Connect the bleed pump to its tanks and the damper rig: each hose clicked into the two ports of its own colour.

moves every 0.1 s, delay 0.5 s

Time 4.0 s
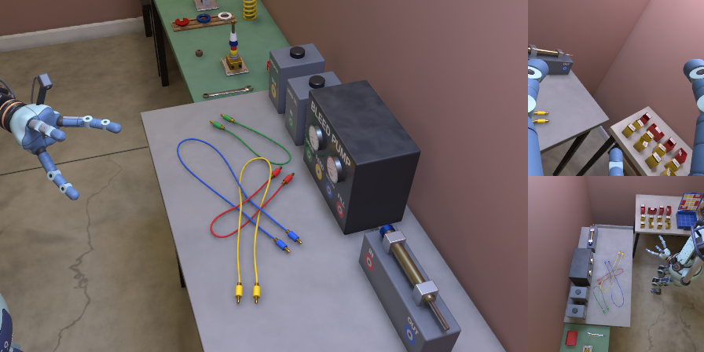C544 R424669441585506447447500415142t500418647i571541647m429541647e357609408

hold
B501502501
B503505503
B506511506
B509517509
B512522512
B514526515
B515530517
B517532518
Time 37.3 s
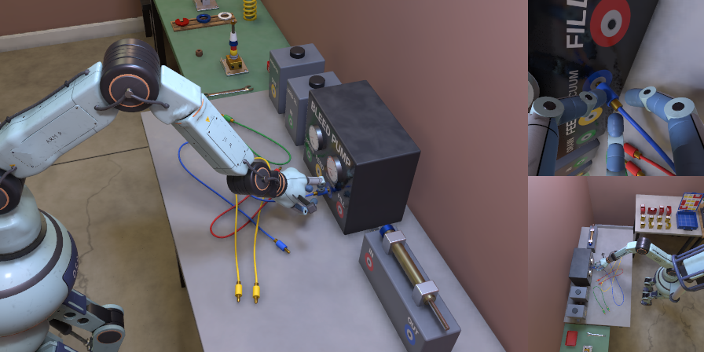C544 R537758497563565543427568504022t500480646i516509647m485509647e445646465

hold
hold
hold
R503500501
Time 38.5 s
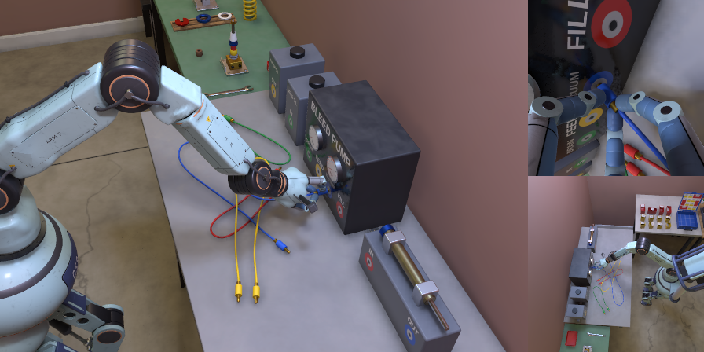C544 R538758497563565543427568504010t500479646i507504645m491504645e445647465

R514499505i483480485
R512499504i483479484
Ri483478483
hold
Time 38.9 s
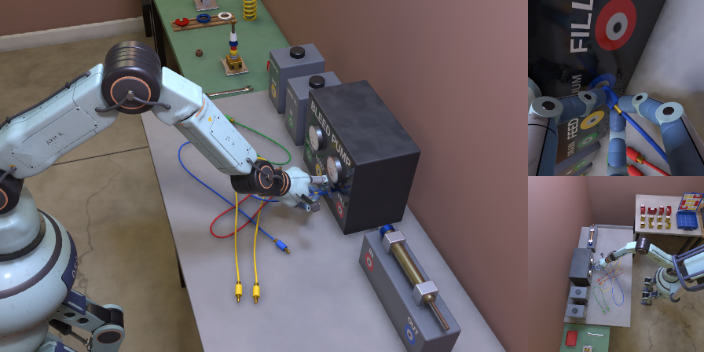C544 R539758498563565543427568503011t500479646i507507644m493507645e446648466

hold
R507499502t500501500i514507503m488506502
R502499501i516508503m486507502
R498499499i518508503m484507502
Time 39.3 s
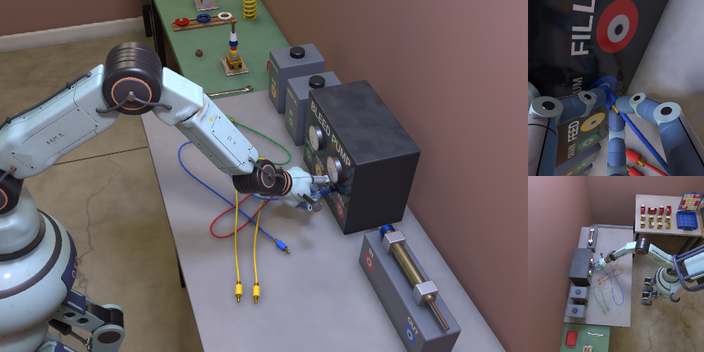C544 R540758498562565543427568503009t500479646i506505644m493506645e446648466

R491500497i509504501m492503501
R489494497i500499500m500499500
R488489497498498499500i496498500m504498500
R485482496495494497500i496498500
R480477496493490496500
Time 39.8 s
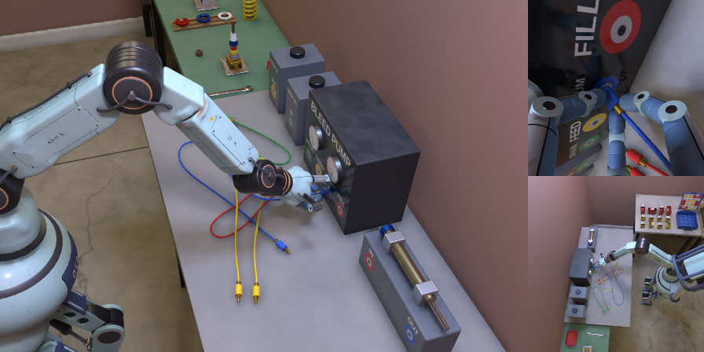C544 R541758498563564543427569504020t500480646i514509646m486509646e446648466

R476478499492487495500
R476482504491485495500i499500500
R477489510492485496500
R479496514492484496500
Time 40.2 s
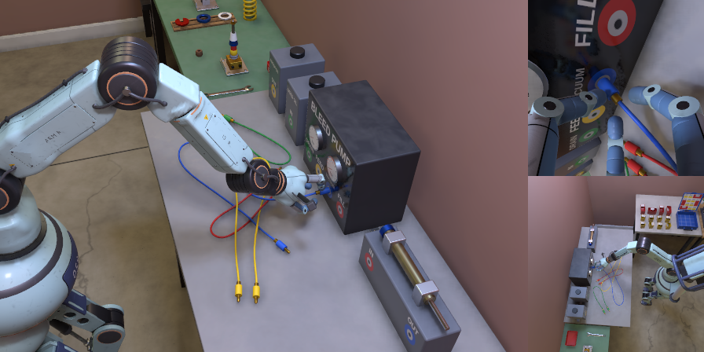C544 R536755497563564543428569502028t500480646i520511647m480511647e444644465

R481501516493484496500
R482503517493484497500
R482507518494484497500
R484511518494484497500
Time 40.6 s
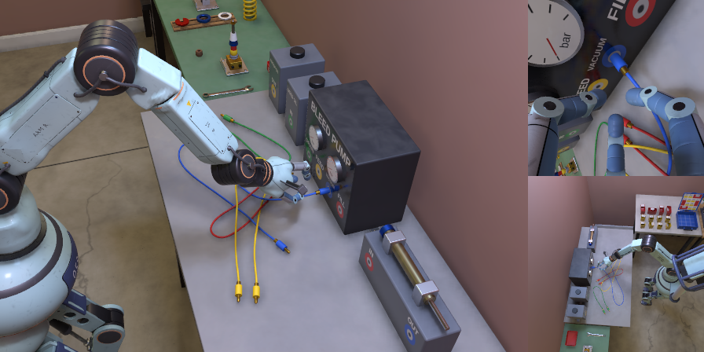C544 R527746497560565547434573482025t500480646i518510647m482510647e436635464

R491518515495486498500
R497522511496489499500
R500520507497493500500
R502513504499497501500
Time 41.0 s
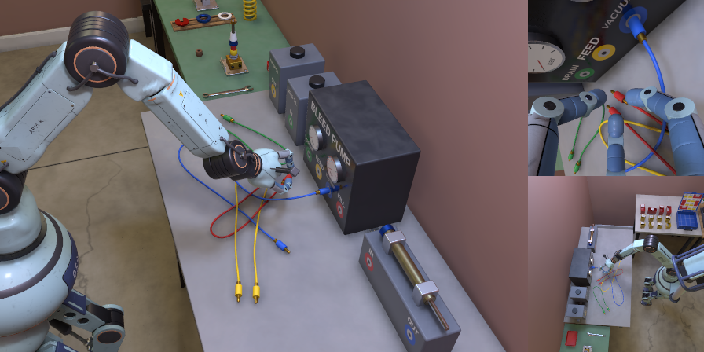C544 R518746503552568552446573459025t500480646i518510647m482510647e433633465

R501507501
hold
hold
hold
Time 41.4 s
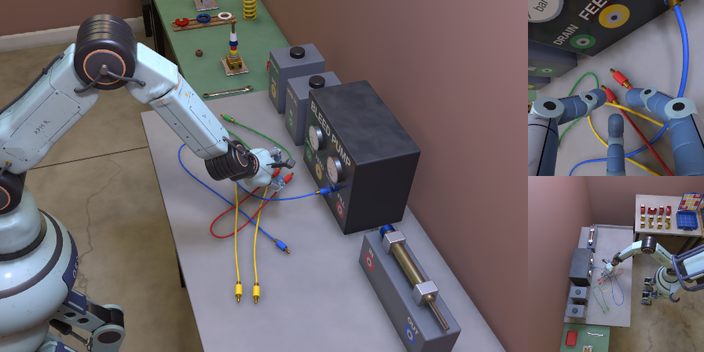C544 R513753510543570557458571444025t500480646i518510647m482510647e436636467

R503501505
R507504510500501500500
R512508515
R516511519500502500500
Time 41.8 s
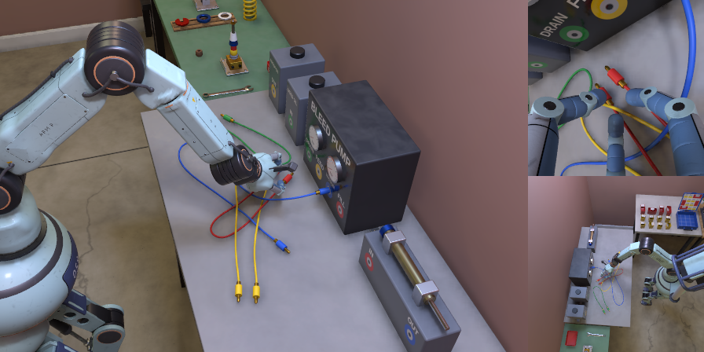C544 R514757511540571558459570442025t500480646i518510647m482510647e439639468

R515514519
R511516515
R507516508
R503515504
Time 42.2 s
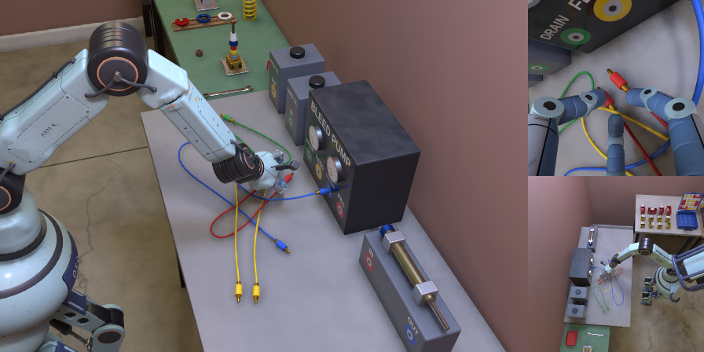C544 R516758514541571557459570442025t500480646i518510647m482510647e440640469

R501511501
R500507500
R500504500500501500500
hold
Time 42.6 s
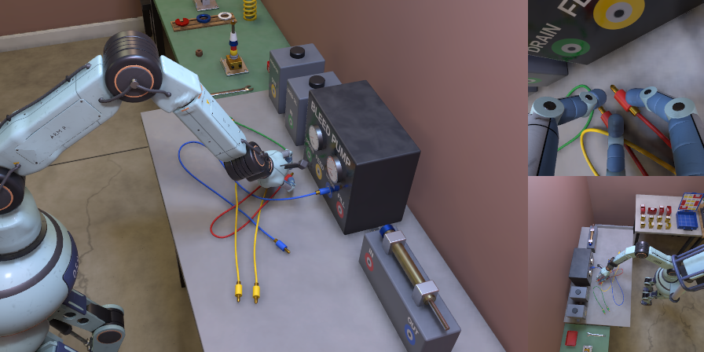C544 R521764521541571557458570443025t500480646i518510647m482510647e444647473

Rm500503501
Ri501503501
Rt500503501i490496501m510496501
Ri479490491m521490491
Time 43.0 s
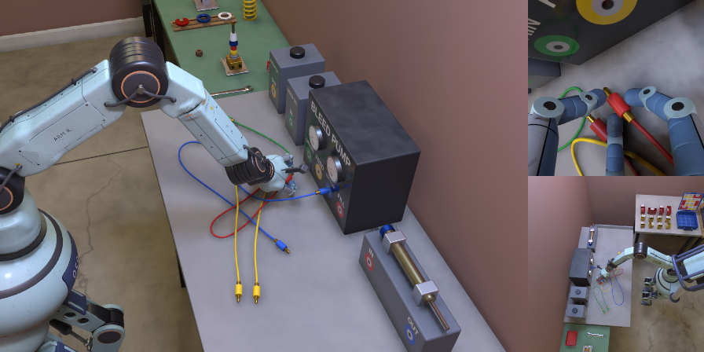C544 R522768521542571557458570443023t500480646i517509646m482508646e447651474

Rt500502500i482491491m518492491
Ri484496491m516497491
Rt500501499i485500493m515500493
Rt500502499
Rt500502499
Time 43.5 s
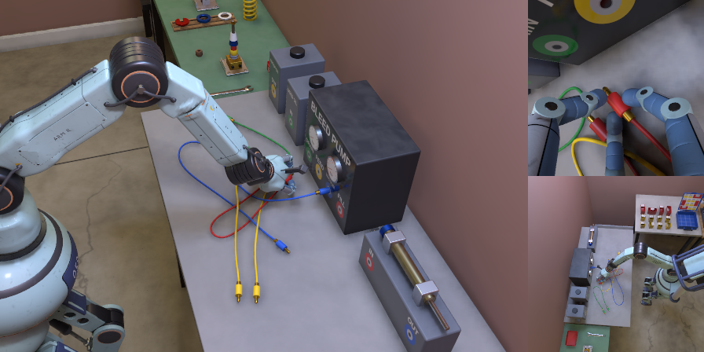C544 R522768521542571556457570443017t500481647i514506647m486506647e446651474

hold
hold
hold
R500494500500500499500
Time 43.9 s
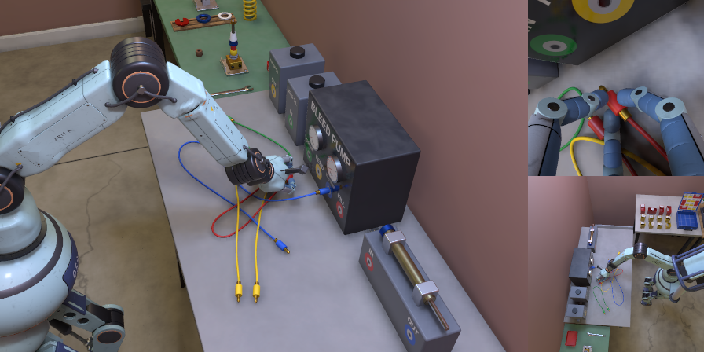C544 R522769522542571556457570443014t500482647i513503646m487502646e447651475

R500485499500501499500
R500473498501503499500
R499464495503506498500
R499465483503510499500
R500471470503513502500
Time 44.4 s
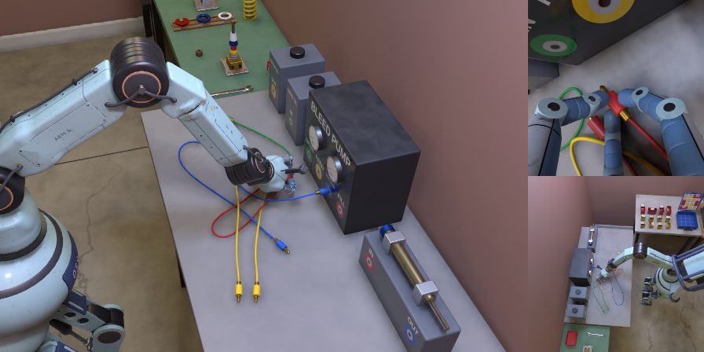C544 R522768522542571556457570443013t500483646i513503646m487503646e447651475

R501482462503515504500
R501491459503516504500
R501498459503515504500
R502500458503516505500
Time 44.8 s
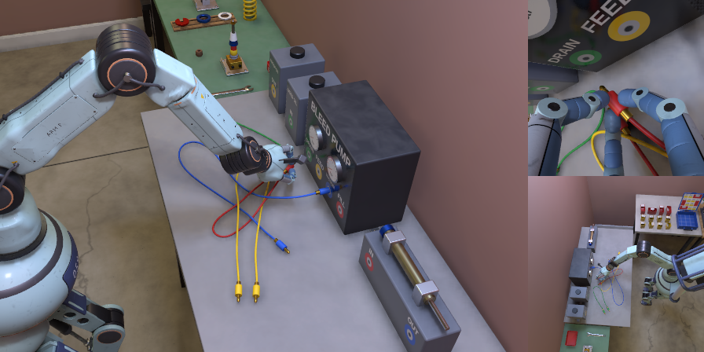C544 R522756520548569555455573448013t500483646i513504646m487503646e442644473

R503502458503516505500
R506504458503516504500
R513508462503515503500
R521511468503513502500
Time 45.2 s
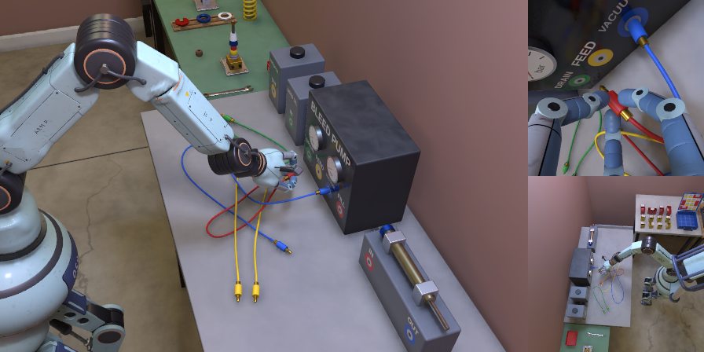C544 R523749503556569547442572463013t500483646i513504646m487503646e435635467

R527513483502509500500
R528513498501504499500
R521510504
R513506504500500498500
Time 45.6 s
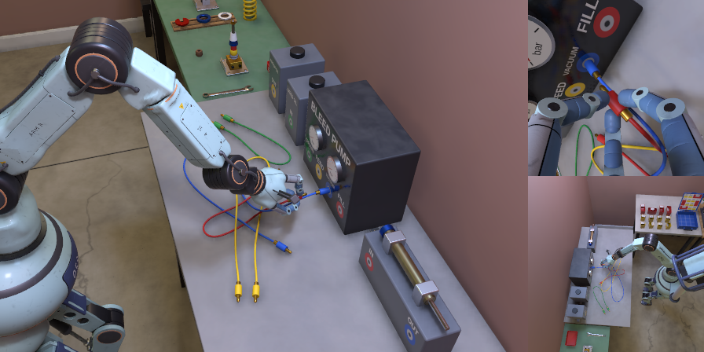C544 R525750485561570536431570482013t500483646i513504646m487503646e434634462

hold
hold
hold
R500500500
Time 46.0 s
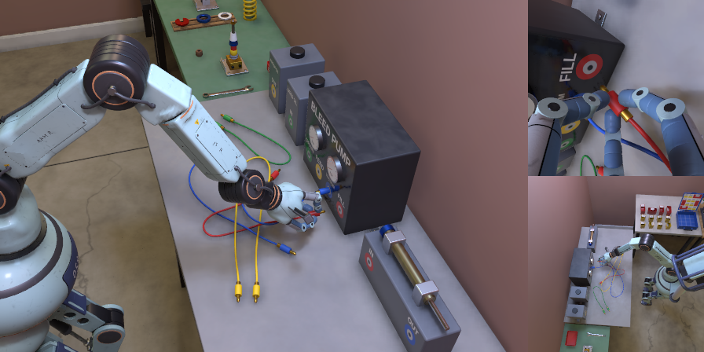C544 R535756479564570532429570491013t500484646i513504646m487503646e441641459

R502500500
R507500502500497502500
R511501503499493505500
R512501502499494504500
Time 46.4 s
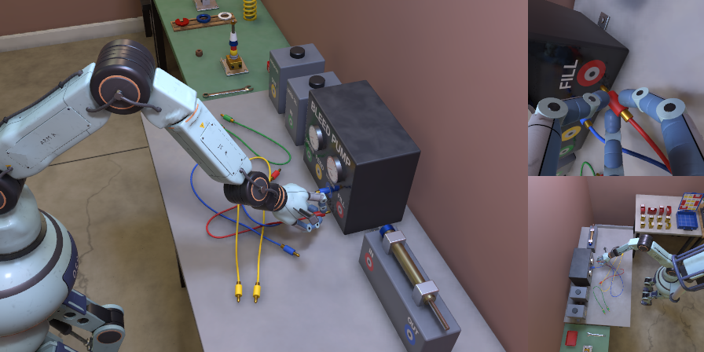C544 R538757479565569532430571491013t500484646i513504646m487503646e443643460

R510500501499497503500
R508500501
R507500502500499500500
R507500502
R507499502501500500500
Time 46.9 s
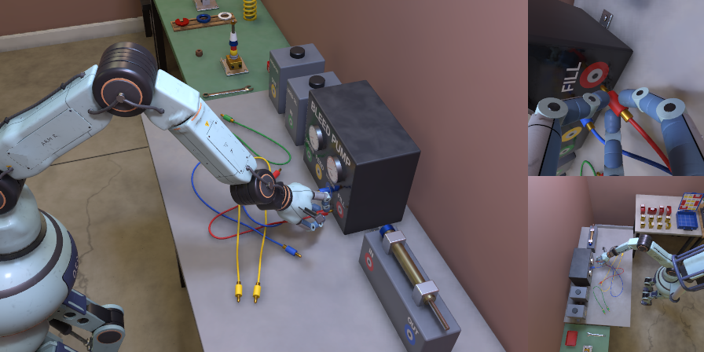C544 R540757480561571535428568488013t500484646i513504646m487503646e444645459

R506499501507500502500
R506500500514500504500
R506501499517500505500t500499501
R505501499517500505500
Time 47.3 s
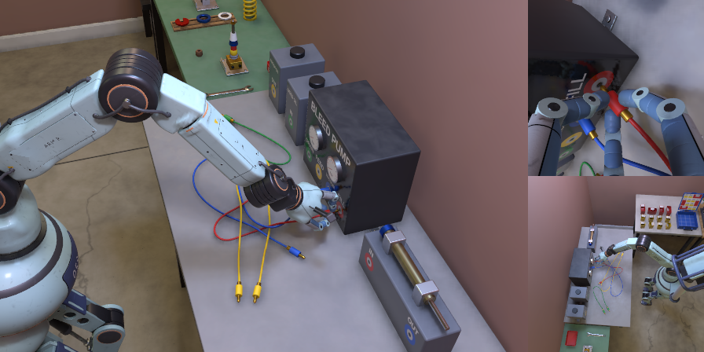C544 R544757481559573536427566485013t500484646i513504646m487503646e446648459

R504501500511500503500i486494493
Rm516496492
R502499502494500498500
R503499503486500495500
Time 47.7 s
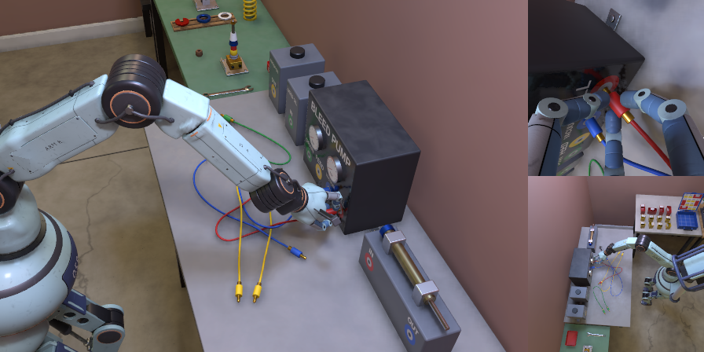C544 R546757481557570543425566492014t500484646i513507646m486505646e448650457

R502499504483500494500
R502499504483500495500
R503500503489500497500
hold
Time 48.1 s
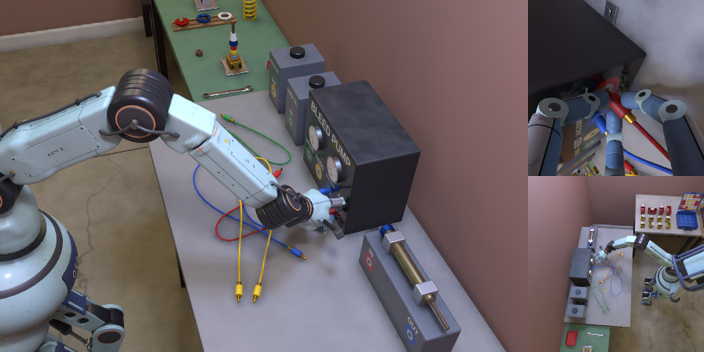C544 R546757481553565554422562502015t500483647i512508647m486506646e450654454

hold
R503500500507500501500
R504500499515500504500
R504501498518500505500
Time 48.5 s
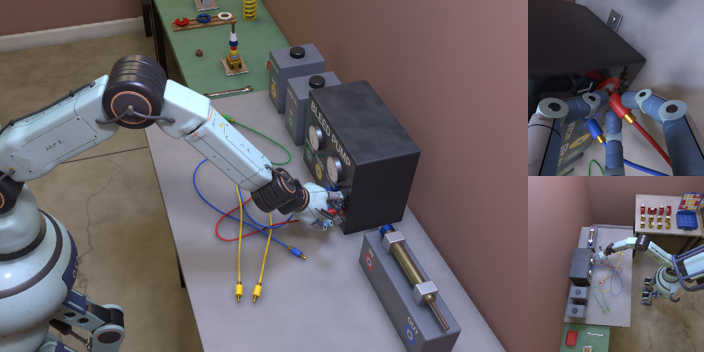C544 R546757481558572539426566487015t500483647i513508647m487505646e447649459

R504501498517500505500
R504501499511500503500
R503500500503500500500
R503499502494500497500
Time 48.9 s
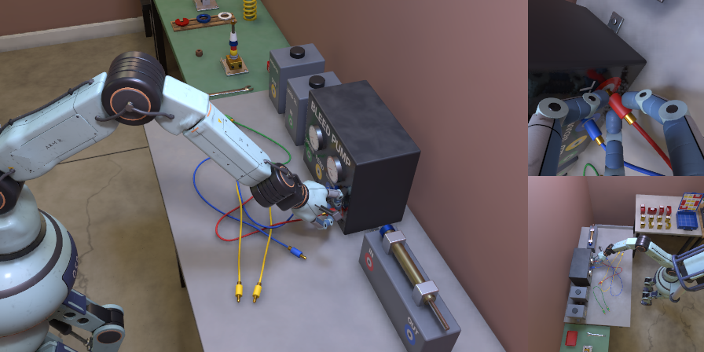C544 R546757482558572539426566487015t500483647i513508647m487505646e447649459

R503499504487500495500
R502499505483501494500
R502499504483501495500
R502500503489500497500
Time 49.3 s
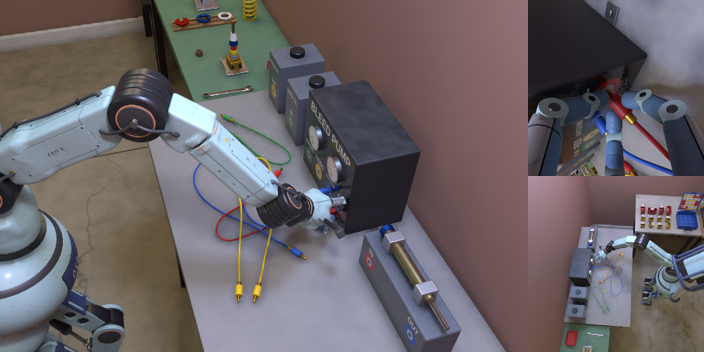C544 R547757481553566554422562501015t500483647i513508647m487505646e450654454

hold
hold
R504500499507500502500
R504500498514500504500
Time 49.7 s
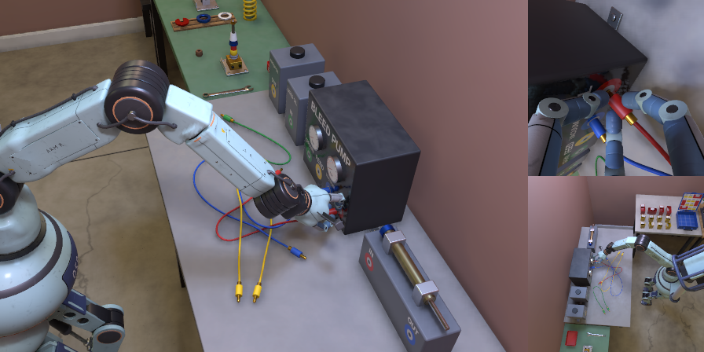C544 R547757481557570543425566491015t500483647i513509647m487505646e448651457

R504501497518500505500
R504501498517500504500
R504501499511500503500
R503500501503500501500
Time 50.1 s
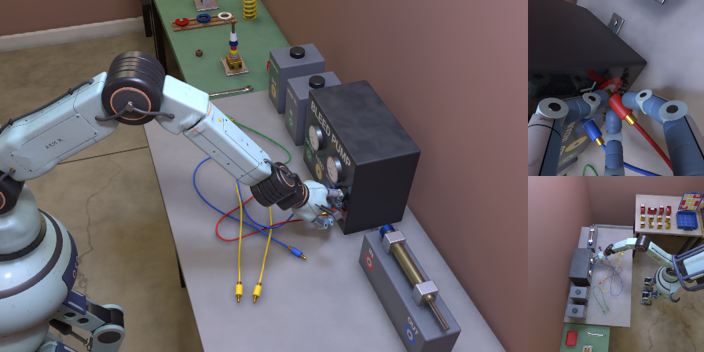C544 R547757482558573536427566485015t500483647i512509647m487505646e447649459

R503499502494500497500
R503499504487501495500
R502499504483501494500
R502499504483500494500
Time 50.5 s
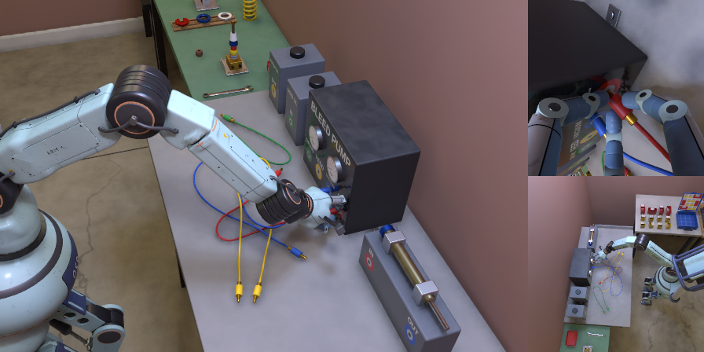C544 R547757481554567552422563499015t500483647i513509647m487505646e450654454

R503500503489500497500
R503500502
hold
hold
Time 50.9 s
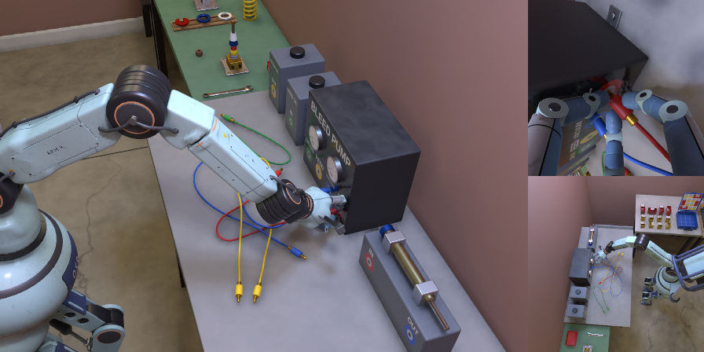C544 R547757481555569548424564496015t500483647i512509647m487505646e449652456

R503501500507500501500
R504501499515500504500
R505501498518500505500
R504501499517500505500
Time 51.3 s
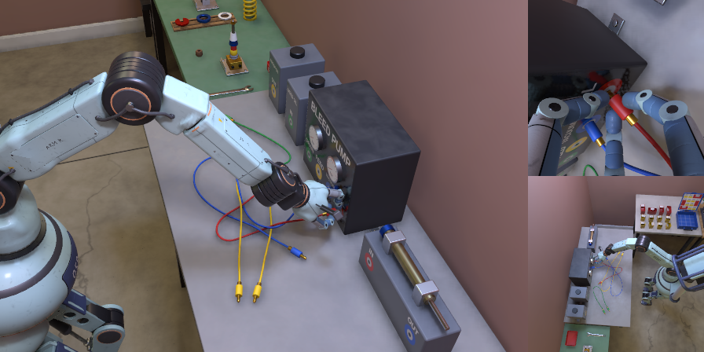C544 R547757482558573536427566485015t500483647i512509647m487505645e447649459

R504501500511500503500
R504501501503500500500
R503500502494500497500
R503499504486501495500
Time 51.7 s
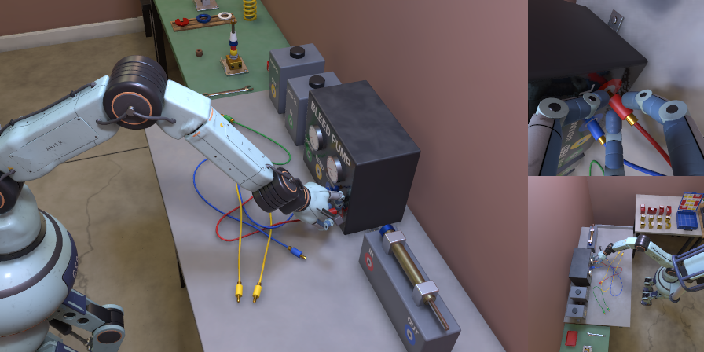C544 R547757481556571543425565491015t500483647i513509647m487505645e448651457

R502499504483501494500t500497501
R502500504483500495500t500495501
R502500503489500497500t500494502
Rt500493503
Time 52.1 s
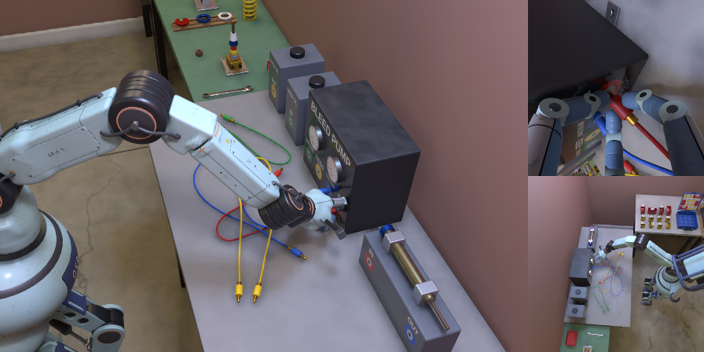C544 R547757481553566554422562501014t500484646i513509647m487505645e451655454

R503500501t500492503m514499494
hold
Rt500499501i489495495m510498496
R501500500t500499500i496498498m504500498
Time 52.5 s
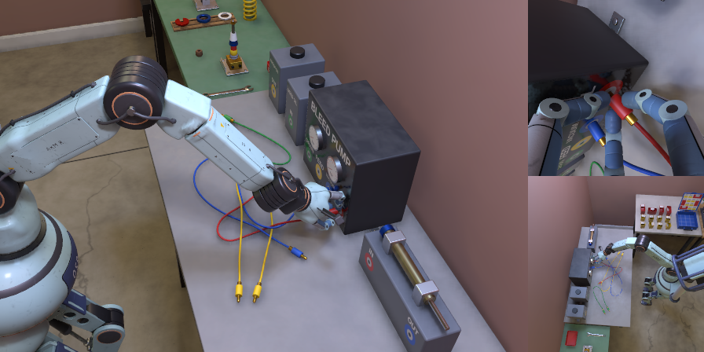C544 R547757482558572539426566487014t500484646i513508647m487504645e448650459

R499500500i501501500m499501500
R497501499t500496500i503502500m498502500
R495501499m498502500
R495500498t500498500
R496500499500501499500m499501500
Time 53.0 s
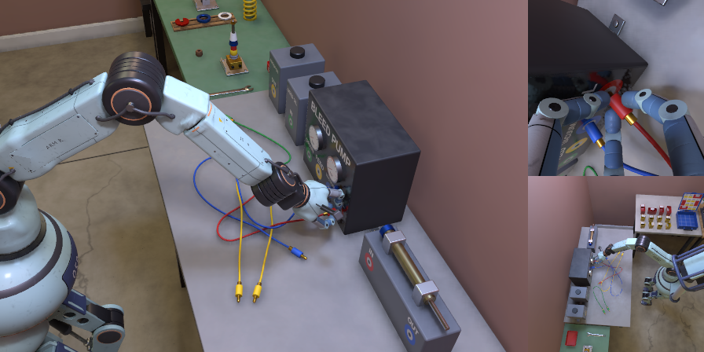C544 R547757482558573536427566485014t500484646i513508647m487503645e447649460

R494501499501503497500
R492502499502506495500
R493502499501506495500i502501499m499502500
R495502499501504496500i501500500m499503501
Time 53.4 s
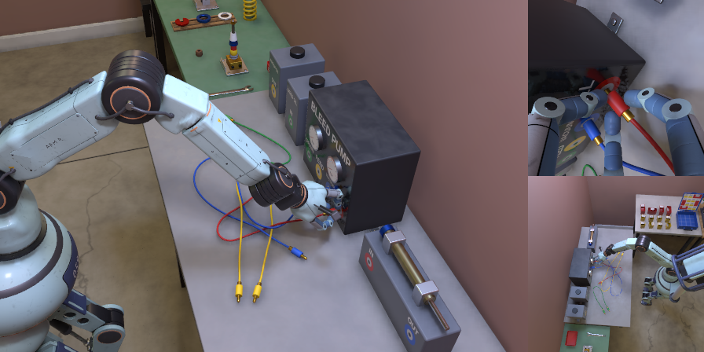C544 R546757482559573536427566485020t500481646i516510647m485505645e447648459

R497501499i501500500m499504501
R499500499500501500500t500499501
hold
hold
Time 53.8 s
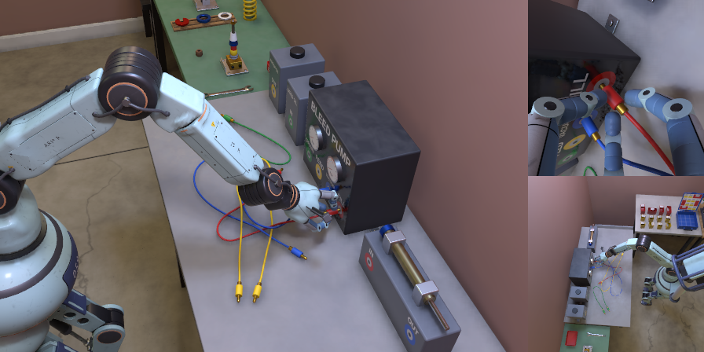C544 R543757481564569534430570490021t500481646i516510647m484505645e446647460

Rt500499500i491495500m509495501
Ri483490495m516491495
hold
hold
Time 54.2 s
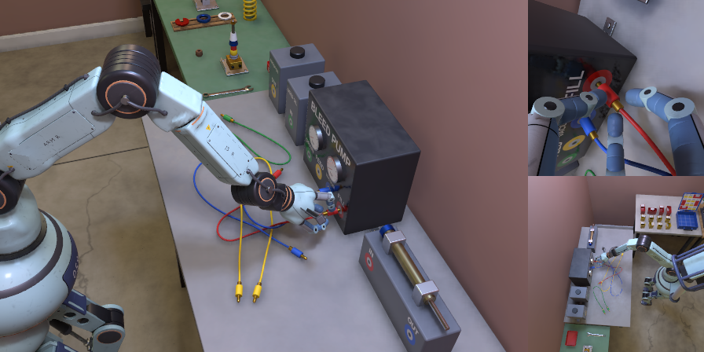C544 R542758480566567532431572492024t500480646i517510647m483509646e445646460

Rm508497496
Rm514496492
Rm520495488
Ri489496493m525493483
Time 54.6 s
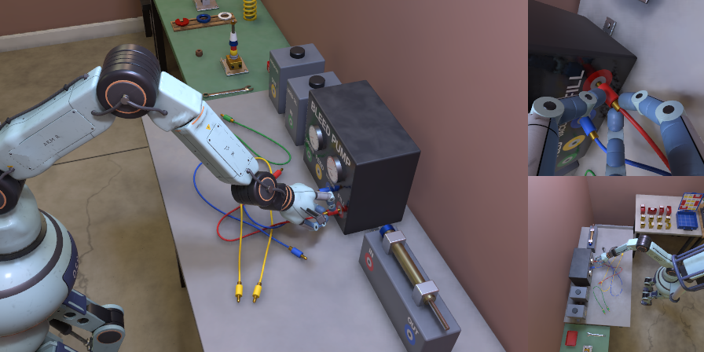C544 R542758481566568532431572492010t500479647i508504645m492504646e445646460

Ri484495489m527494481
Ri478494484m527494479
Ri472494480m528495479
Rt500502499i471496480m528496479
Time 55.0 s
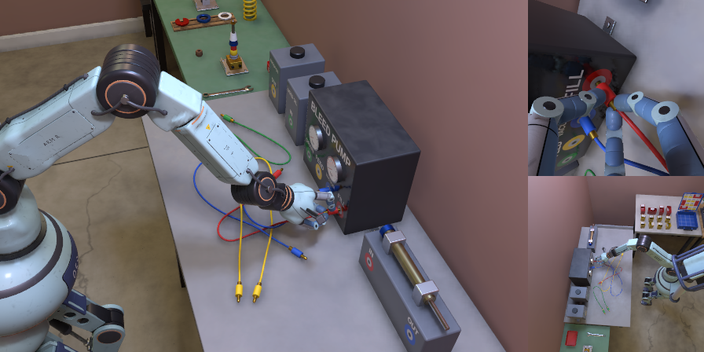C544 R542758481566568532431572492008t500479647i507502645m492502645e445646460

R502500500i471497480m528496479
R504500501t500501500i494499498m504499498
R506500502m503498498
R508500503
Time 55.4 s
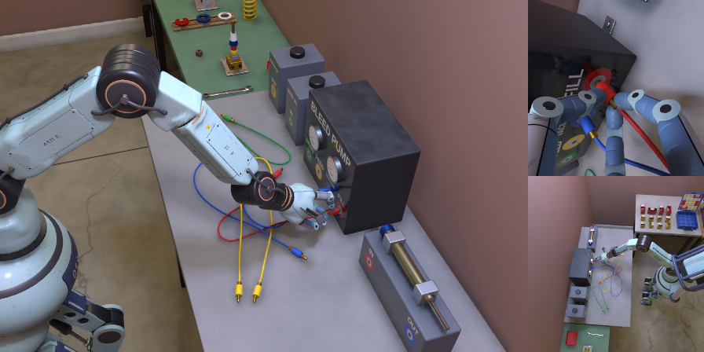C544 R542758481566568532431572492008t500479647i509501645m494501644e445646460

R510500503m507494496
R511500503t500499500m509490494
R511500503m511485492
Rm512480490
